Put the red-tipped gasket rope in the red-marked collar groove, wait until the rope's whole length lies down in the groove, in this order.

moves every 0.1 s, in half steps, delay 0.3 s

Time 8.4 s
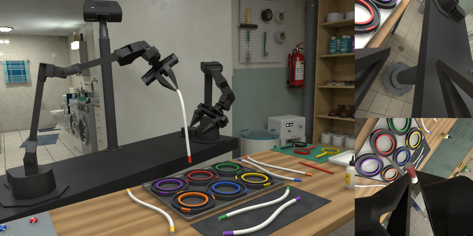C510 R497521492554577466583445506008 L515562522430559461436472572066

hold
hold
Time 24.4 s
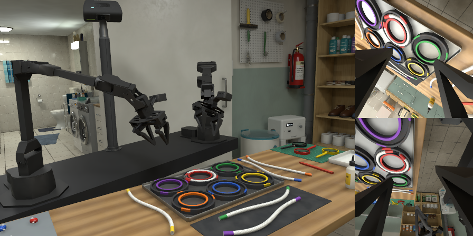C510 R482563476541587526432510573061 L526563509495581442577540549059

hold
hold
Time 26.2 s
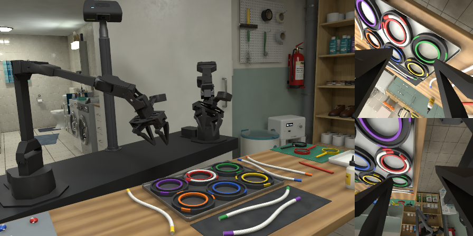C510 R482563476541587526432510573061 L526563509495581442577540549059

hold
hold
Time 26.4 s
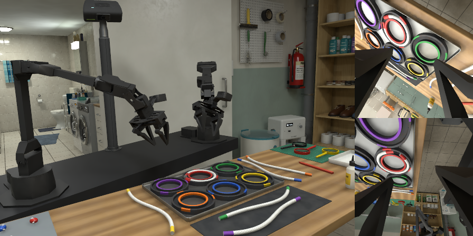C510 R482563476541587526432510573061 L526563509495581442577540549059

hold
hold
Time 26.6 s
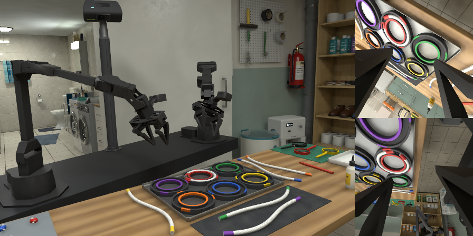C510 R482563476541587526432510573061 L526563509495581442577540549059

hold
hold
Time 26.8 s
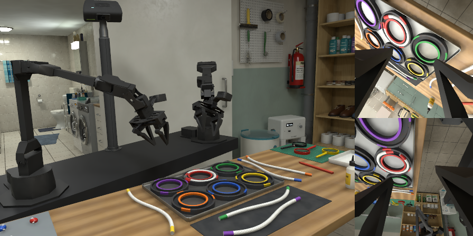C510 R482563476541587526432510573061 L526563509495581442577540549059

L496470500
hold
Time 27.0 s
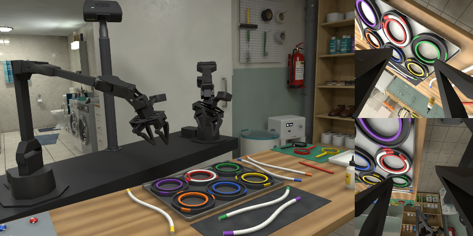C510 R482563476541587526432510573061 L526563509495581442577540549059

hold
hold
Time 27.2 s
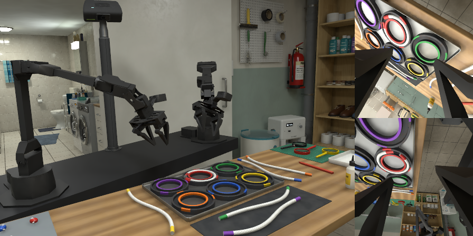C510 R482563476541587526432510573061 L526563509495581442577540549059

hold
hold
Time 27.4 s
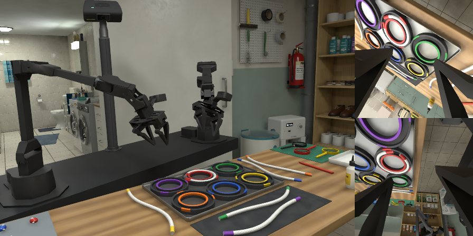C510 R482563476541587526432510573061 L526563509495581442577540549059

done
